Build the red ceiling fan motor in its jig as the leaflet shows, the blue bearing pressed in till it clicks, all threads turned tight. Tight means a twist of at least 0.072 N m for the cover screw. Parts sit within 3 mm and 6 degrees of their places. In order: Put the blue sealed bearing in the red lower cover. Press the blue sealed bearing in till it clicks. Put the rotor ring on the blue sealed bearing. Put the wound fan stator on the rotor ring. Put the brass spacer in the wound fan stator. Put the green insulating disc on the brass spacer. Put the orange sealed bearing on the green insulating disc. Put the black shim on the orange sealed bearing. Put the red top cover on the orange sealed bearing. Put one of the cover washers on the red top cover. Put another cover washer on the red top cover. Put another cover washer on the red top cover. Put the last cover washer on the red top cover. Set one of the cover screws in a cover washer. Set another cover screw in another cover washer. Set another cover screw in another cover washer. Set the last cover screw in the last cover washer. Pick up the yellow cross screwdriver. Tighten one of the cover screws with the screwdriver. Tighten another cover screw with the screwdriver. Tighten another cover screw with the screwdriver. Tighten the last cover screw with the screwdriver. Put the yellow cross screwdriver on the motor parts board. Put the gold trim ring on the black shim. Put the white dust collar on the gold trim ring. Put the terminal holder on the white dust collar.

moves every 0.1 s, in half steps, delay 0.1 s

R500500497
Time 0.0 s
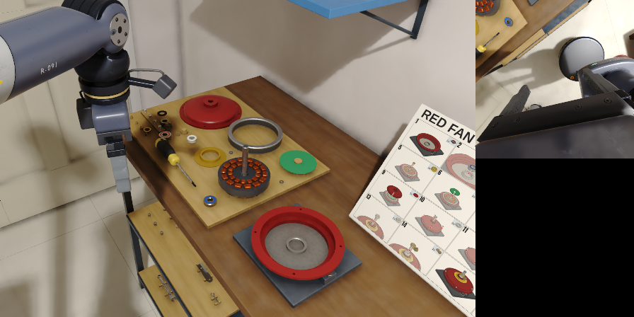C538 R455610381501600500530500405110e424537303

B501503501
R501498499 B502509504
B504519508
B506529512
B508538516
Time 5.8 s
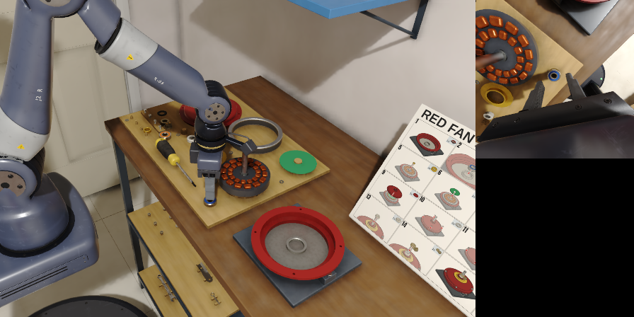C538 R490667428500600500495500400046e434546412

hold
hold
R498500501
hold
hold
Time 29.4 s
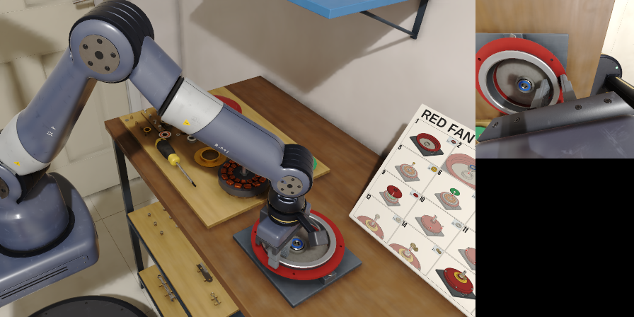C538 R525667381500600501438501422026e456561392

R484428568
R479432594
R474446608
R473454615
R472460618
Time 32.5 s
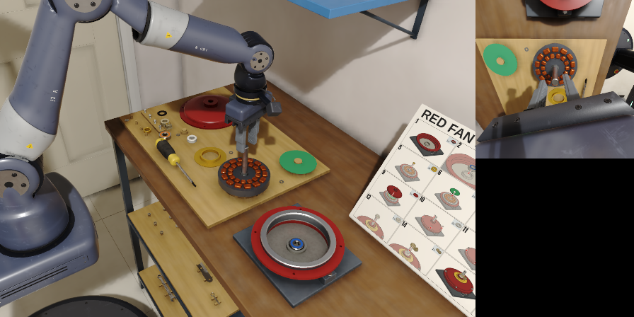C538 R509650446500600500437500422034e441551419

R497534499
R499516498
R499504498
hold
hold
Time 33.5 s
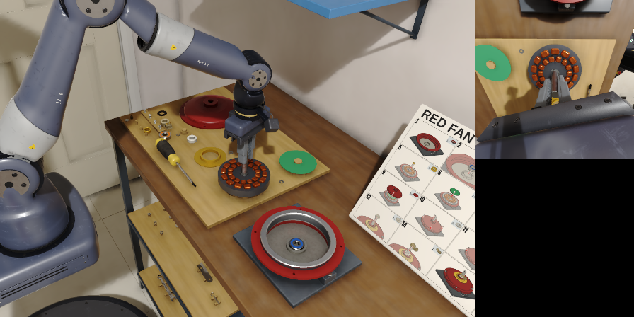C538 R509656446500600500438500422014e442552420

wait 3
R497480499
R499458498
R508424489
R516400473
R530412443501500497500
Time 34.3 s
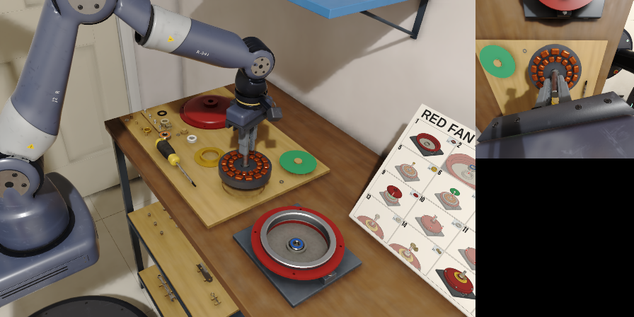C538 R510644443499600500437499422014e438549417

R544440417
R554472401
R556490395
R556504395
R556514395
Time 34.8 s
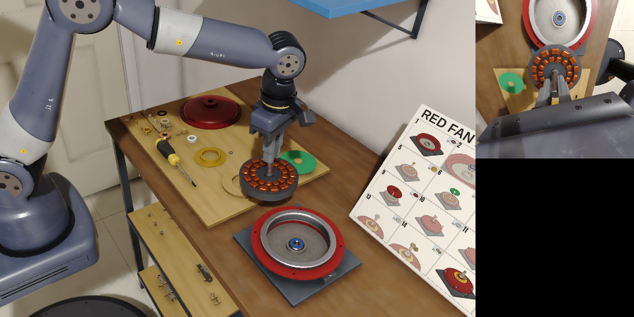C538 R523637420500600500438500422014e443551410

R554520399
R548520406
R537516429
R523510456
R508500480
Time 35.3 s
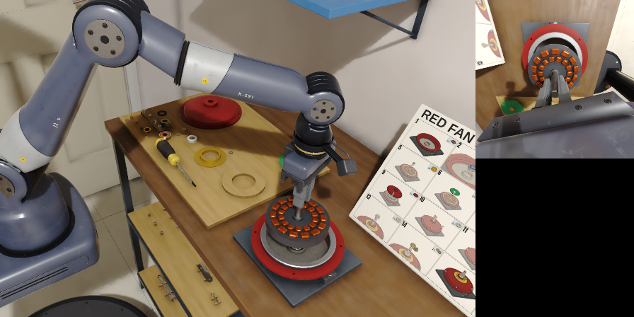C538 R536644397500600500437500422014e455559400

hold
hold
hold
R498492501
hold
hold
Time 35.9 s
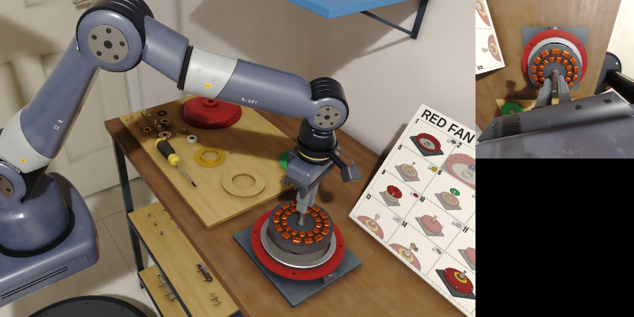C538 R537645395500600500437500422014e456560399

R496490502
hold
hold
hold
R496506500
R496520500
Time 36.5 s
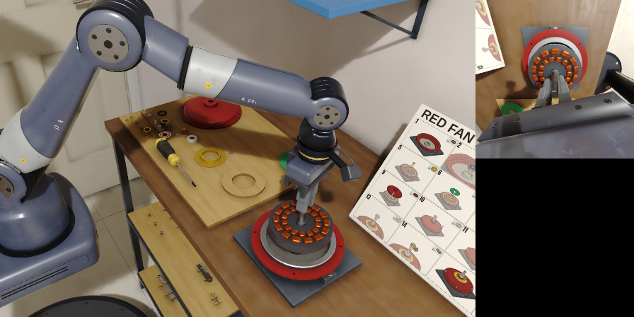C538 R537646395500600500437500422014e456560399

R496524500
R498520501
R497520499
R497516499
R496506500
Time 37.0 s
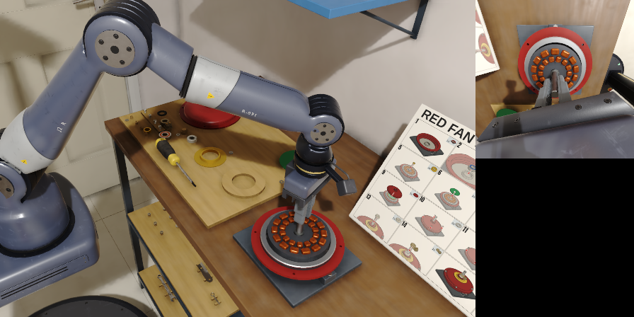C538 R537654395500600500438500422014e458562399

hold
hold
hold
R498496501
R498502501
hold
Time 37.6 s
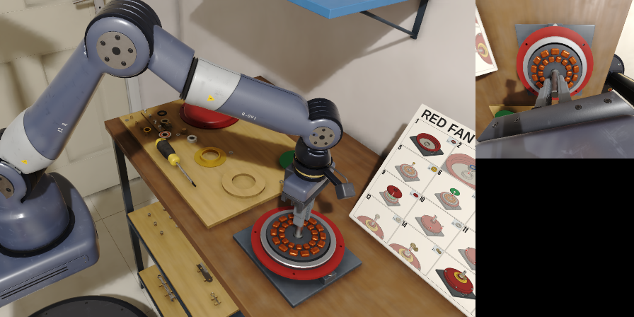C538 R536655395500600500438500422014e459563399

R497494499
hold
hold
R497500499500500500514
hold
hold
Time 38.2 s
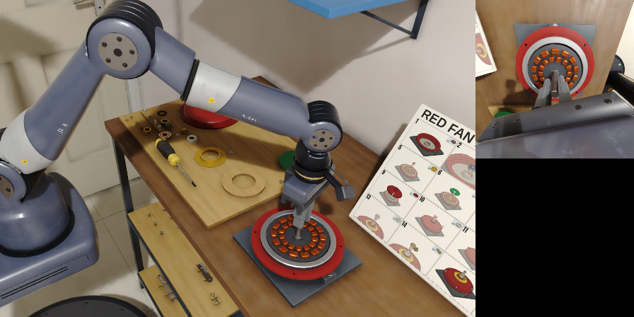C538 R537656395500600500438500422020e459563399

hold
hold
hold
R498486501
R498472501
R498454501
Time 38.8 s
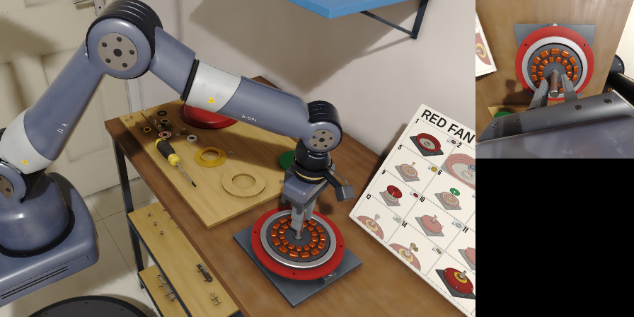C538 R537654396500600500438500422028e458562399

R497444499
R497450499
R497466499
R500480500
hold
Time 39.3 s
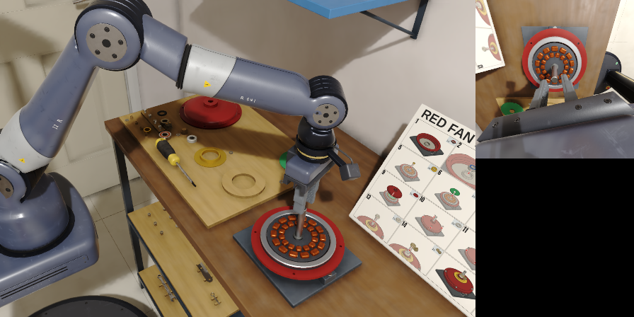C538 R536643395500600500437500422028e456560399

hold
hold
hold
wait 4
R487490511
R475482526
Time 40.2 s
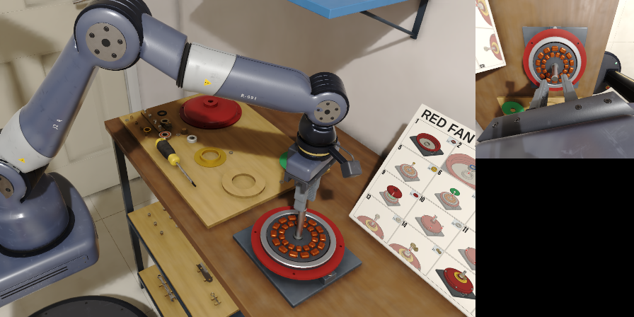C538 R536643396500600500437500422028e456560399

R451486550500502500500
R429498574500504500500
R416506589500504500500
R413512591500506500500
R413516591500508500500
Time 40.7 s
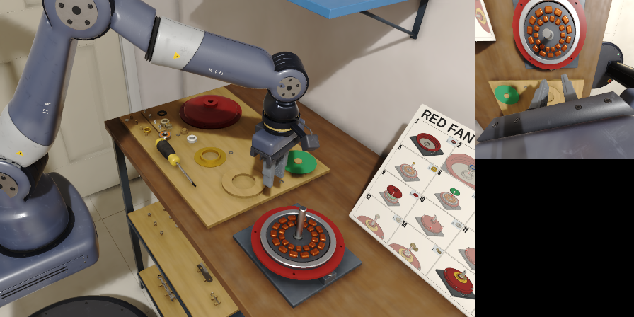C538 R517642416500600500435500424028e441549407

R413518591500508500500
R413518592501510502500
R412520593503510501500
R414522590502512499500
R414522590500512500500
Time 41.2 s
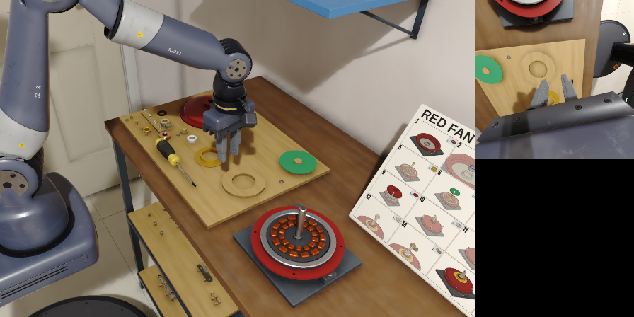C538 R496647439500600500429500430028e430545413

R413524591501512502500
R414524590501512502500
R416526589501512502500
R415528592501510502500
R416528589503510501500
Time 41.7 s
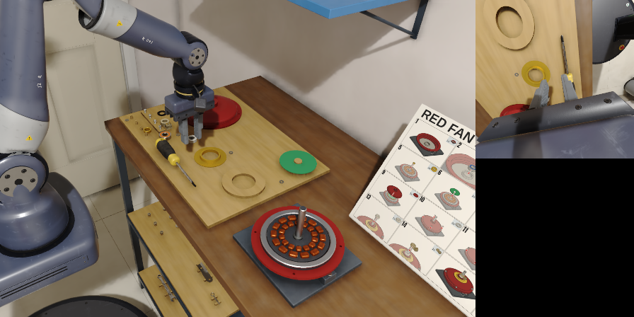C538 R473655464500600499421500438028e422543422

R416528589502508499500
R417528591500508500500
R417530591501506502500
R420532587501504502500
R426532582503504501500
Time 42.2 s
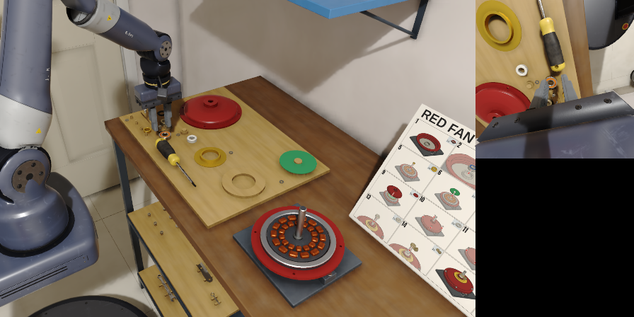C538 R448664491500600499417500444028e416547438

R443530563
R464524540
R484512519
hold
hold
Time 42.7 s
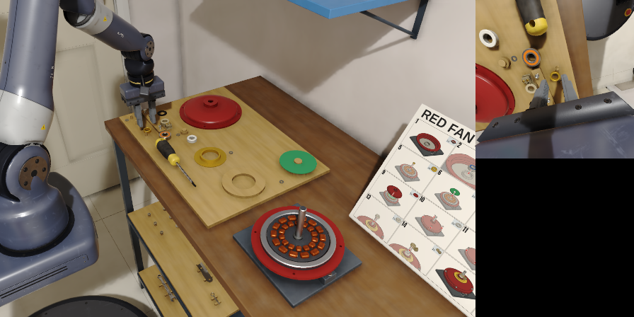C538 R439669501500600500416500445028e414551446

hold
hold
hold
R503498496
hold
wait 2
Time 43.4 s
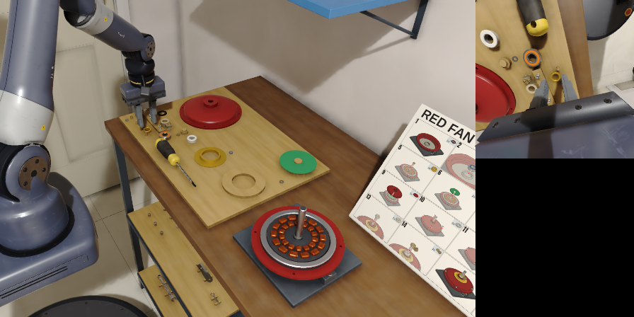C538 R439669501500600500416500445028e415551446

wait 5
R498516496
R496532497
R496534497
R498526496
R501516497
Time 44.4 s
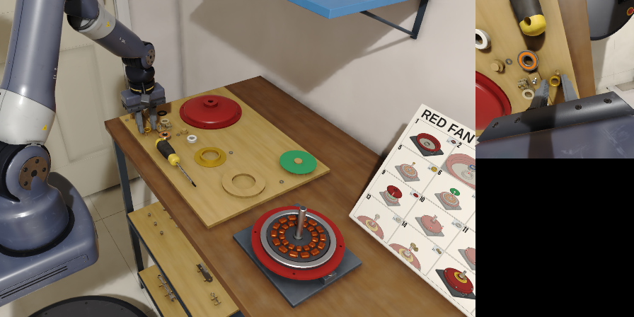C538 R439674501500600501416501445028e416553448

R501516497498500501500
hold
hold
R498506496
R498498496
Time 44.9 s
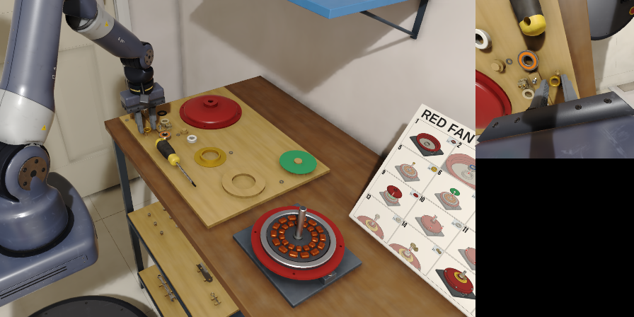C538 R439674501502600501416502445028e415553449

R498496496
R498498496
R498506496
R498512496
R499510498
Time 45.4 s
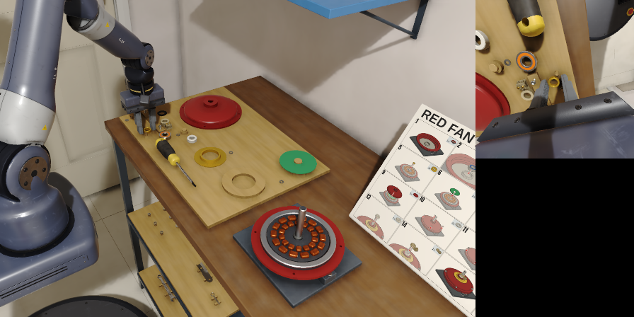C538 R438675501500600500416500445028e416553449

hold
hold
R500500500500500500496
hold
R499500498501500502496
hold
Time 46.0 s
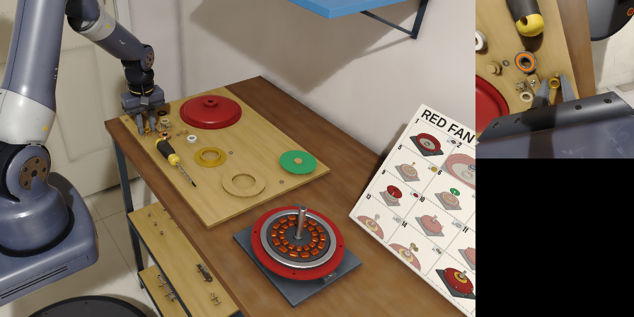C538 R438676501500600500416500445024e416553449

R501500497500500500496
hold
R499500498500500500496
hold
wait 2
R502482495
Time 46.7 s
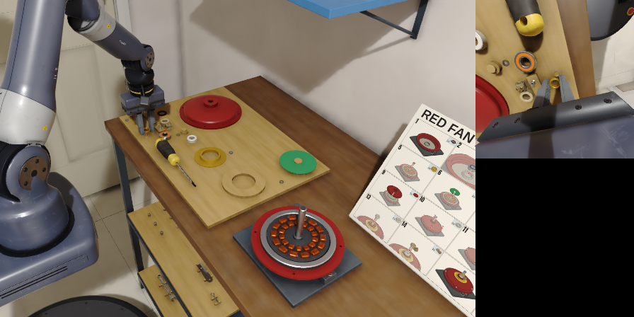C538 R438676501500600500416500445021e416553449

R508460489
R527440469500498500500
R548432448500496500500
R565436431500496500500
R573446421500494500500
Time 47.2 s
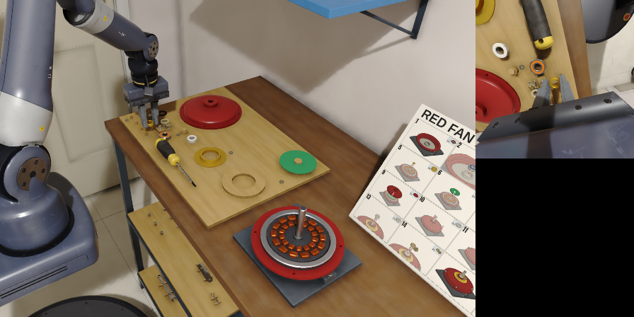C538 R446663493500600500417500444021e416546436

R577458416500494500500
R578464414499494498500
R580468413499492498500
R580472413497490499500
R582476412498490501505
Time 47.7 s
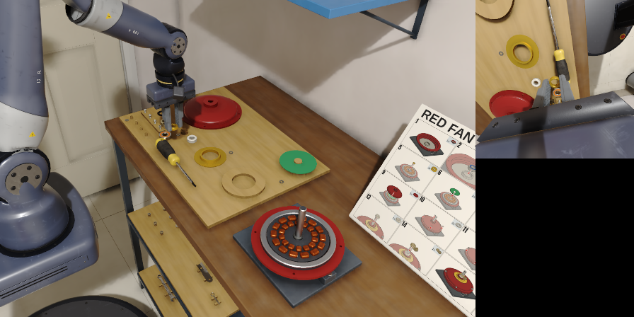C538 R467652470500600501421500438021e418542422

R582480412500488500500
R583480414499488498500
R583482414499488498500
R584484411499488498500
R586486410499490498500
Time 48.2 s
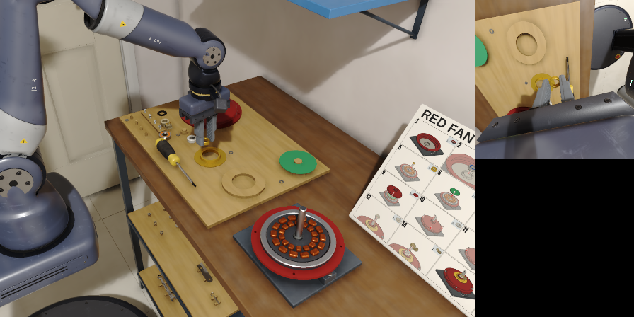C538 R487647448500600501428500431021e424543416

R584486411499490498500
R582488412499490498500
R584490411499492498500
R585492413498494501500
R584494411498494501500
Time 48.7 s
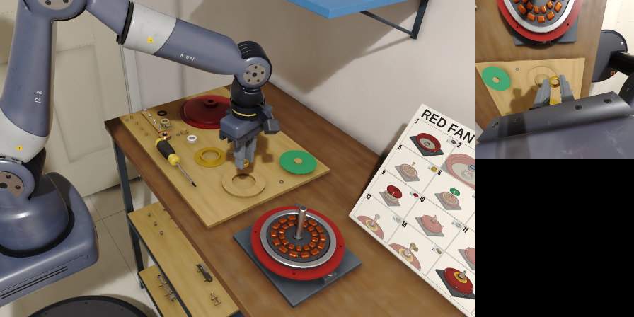C538 R510643424500600501434501425021e435547409

R582494412499494498500
R578496414
R573500421499498498500
R556506440
R536508460
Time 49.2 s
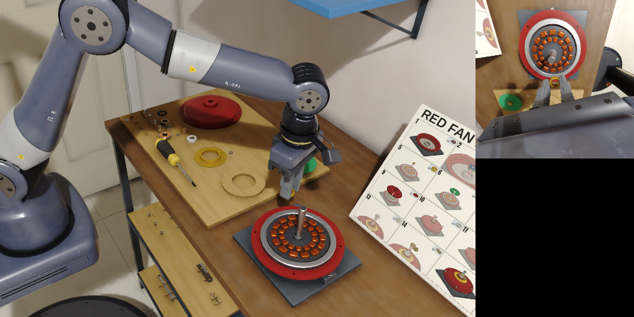C538 R533642399500600500437500422021e454558400

R516504483
hold
hold
hold
hold
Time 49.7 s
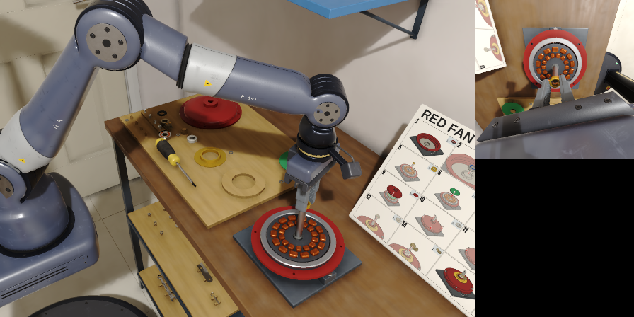C538 R537643395500600500437500422021e456560399

hold
R496500502
hold
R496498500
R497498499
hold
R499504498
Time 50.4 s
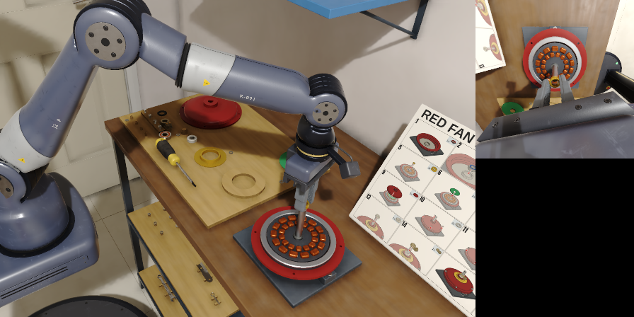C538 R536643396500600500437500422021e455560399

R499510498
R499516498
R499516498
R497512499
hold
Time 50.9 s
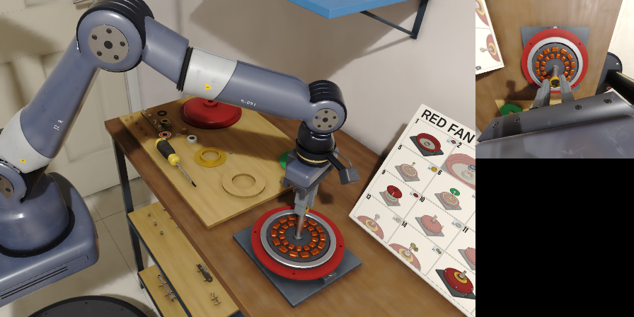C538 R537647395500600500437500422021e456561399

hold
hold
R500512500
R500530500
R497548499
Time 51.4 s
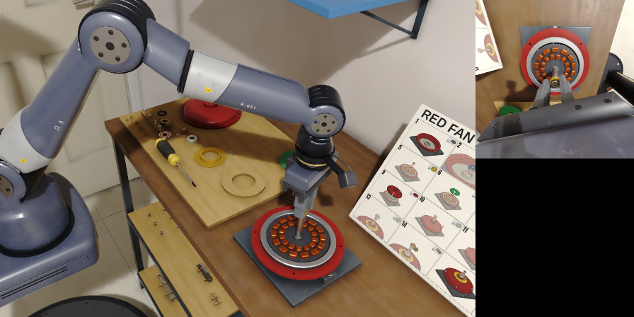C538 R537651395500600500437500422021e458562399

R497556499
R499556498
R499548498
R497534499
R497522499
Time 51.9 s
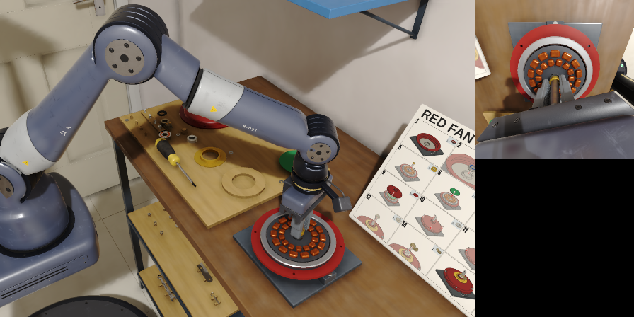C538 R537663395500600500437500422021e461565399

R497512499
hold
hold
R499504498501500502510
R499504498500500500508
hold
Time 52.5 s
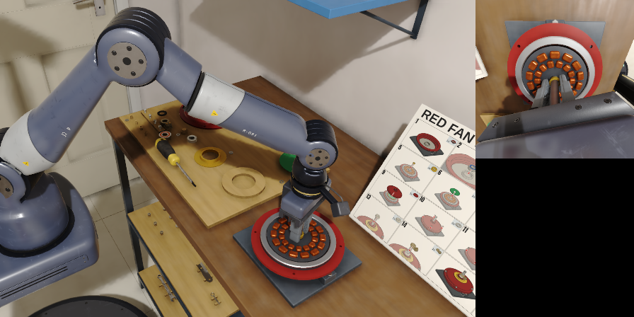C538 R537666395500600500437500422027e462566399

hold
hold
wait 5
R499476498
R499454498
R497434499
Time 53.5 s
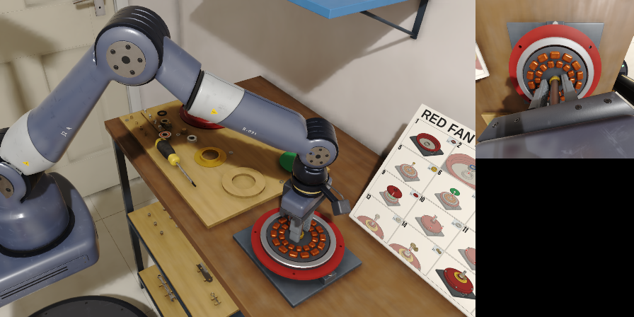C538 R537661395501600500437500422029e461565399

R498422501
R499412503
R500418509
R504440536
R507466565501498502540
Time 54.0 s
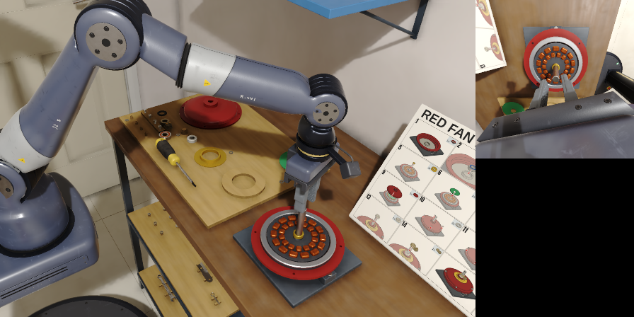C538 R537641399501600500437500422029e455559400

R511498592501500502540
R514520608500500500540
R515536615500500500540
R515544615500502500540
R515548610500502500540
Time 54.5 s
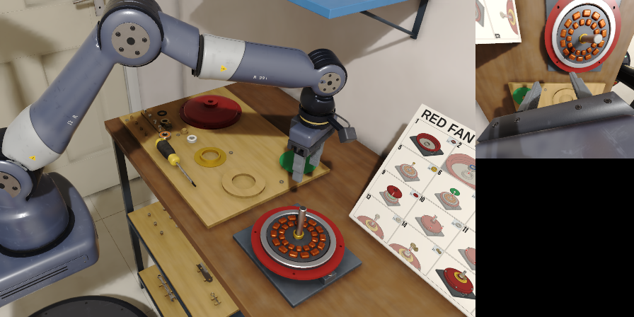C538 R541645424500600500437500422064e459564410

R513550607502500499540
R513552607502500499533
R513556607
R513556602
R513552591
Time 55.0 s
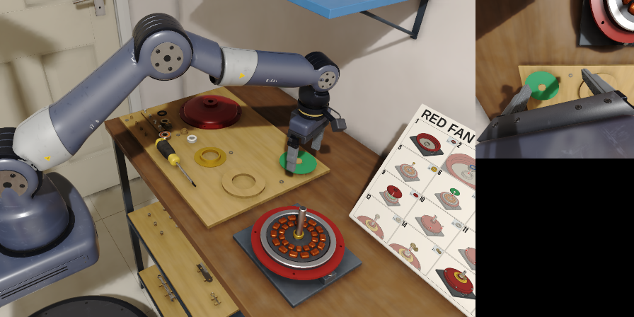C538 R545660454500600500437500423109e467578426

R510540571
R505526547
R502512523
hold
hold
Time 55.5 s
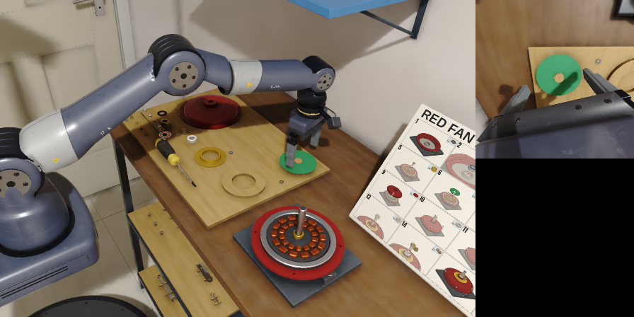C538 R547668468500600500437500423110e471591435

hold
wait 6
R491510495
R483522493
R487526495
R495522498
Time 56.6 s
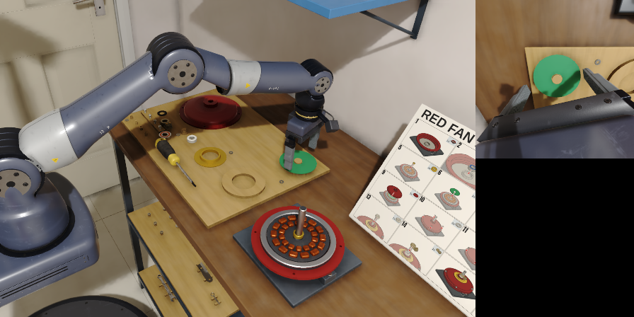C538 R545671467500600500437500422110e471589435

R497514499
hold
hold
hold
R499498498500500500497
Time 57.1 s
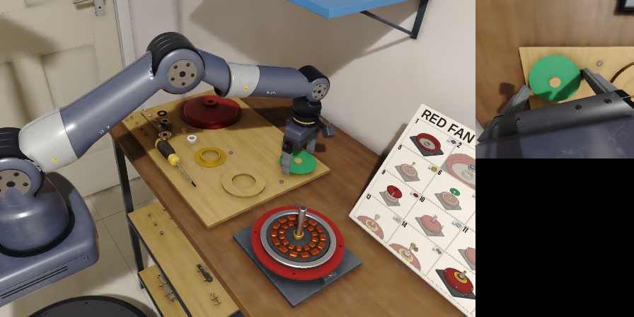C538 R545674467500600500437500422110e471590435

hold
R499498498500500500497
hold
R497500499500500500497
hold
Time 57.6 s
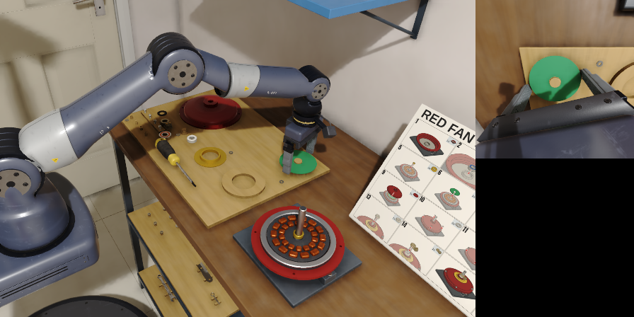C538 R545674467500600500437500422101e471590435

R497498499500500500497
hold
R499498498500500500497
hold
R499498498500500500497
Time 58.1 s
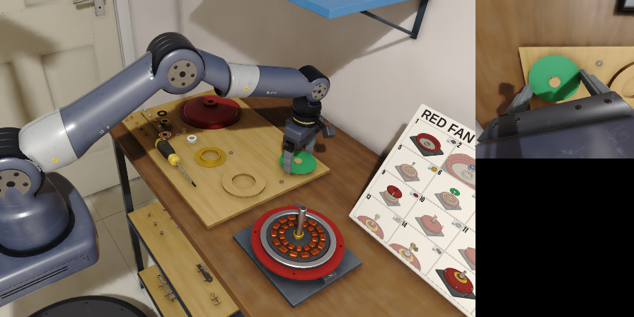C538 R545674467500600500437500422096e471590435

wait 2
R498480496
R497460490
R495442462
R490432434
R489430412
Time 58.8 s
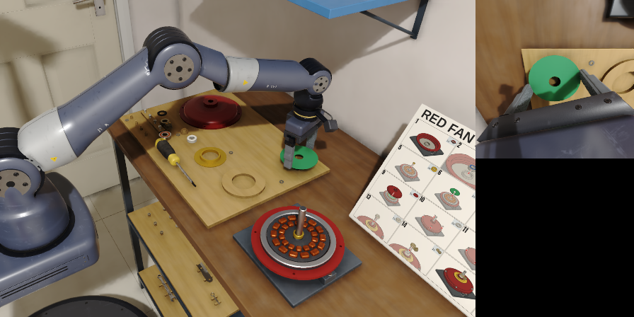C538 R545667464500600500437500422096e469585432

R488438401
R487446395
R486450392
R485454390500498500500
R485460390
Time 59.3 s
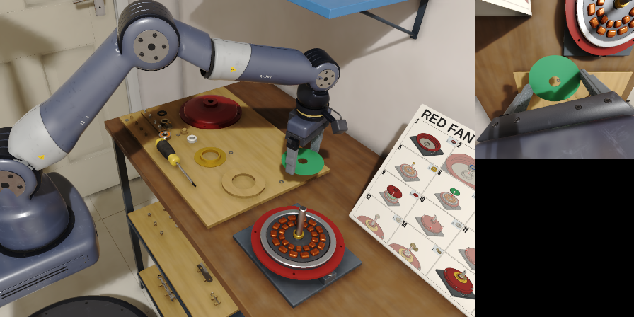C538 R542651437500600500437500422096e462569418

R485464390
R484468388
R484478388
R486488396
R491500425
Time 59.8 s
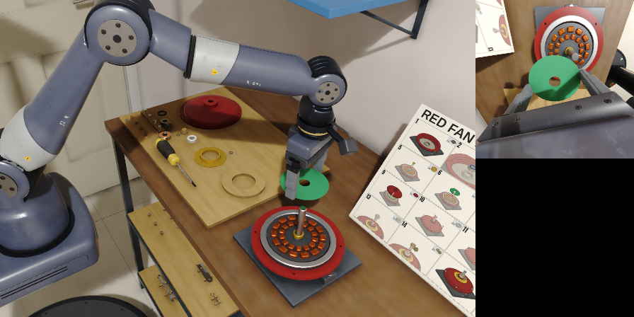C538 R538642407500600501438500422096e456560404

R494512456
R498512481
R497504495
hold
hold
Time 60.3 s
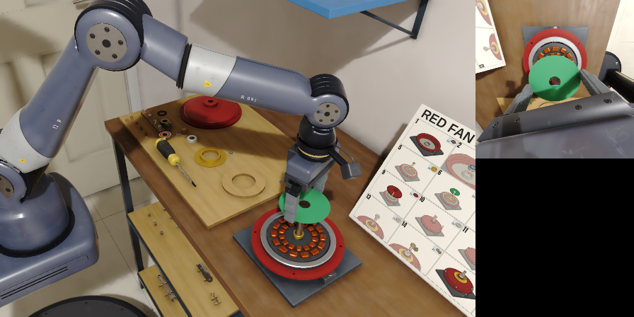C538 R536643395500600500438500422096e456560399

hold
hold
R497508499
R497516499
R498518501
R498514501
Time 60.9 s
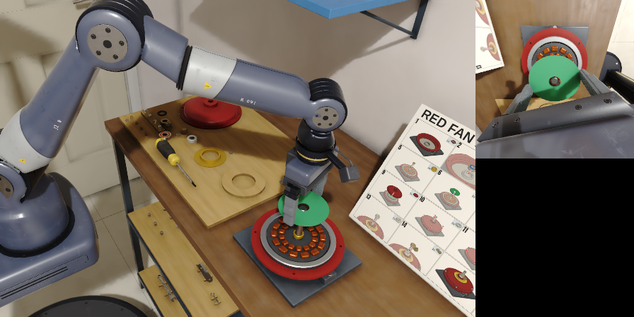C538 R536646396500600500438500422096e456561399

R498508501
hold
hold
R497512499
R499530498
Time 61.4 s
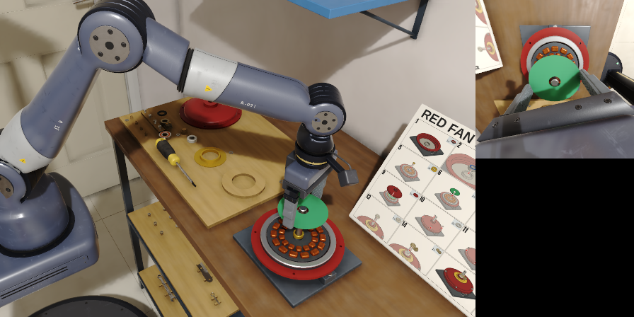C538 R536649396500600500438500422096e457561399

R499546498
R497554499
R497552499
R497546499
R498532501
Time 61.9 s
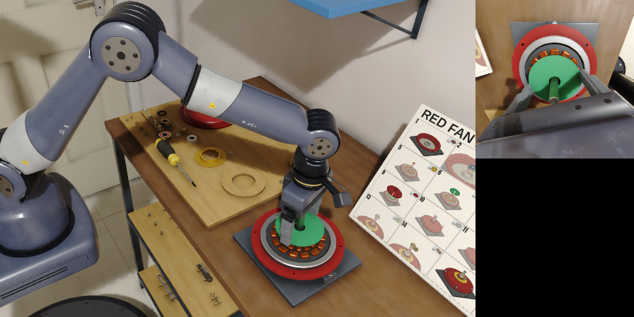C538 R536661395499600500438500422096e460564399

R498520501
R498510501
hold
hold
R499498498500500500514
hold
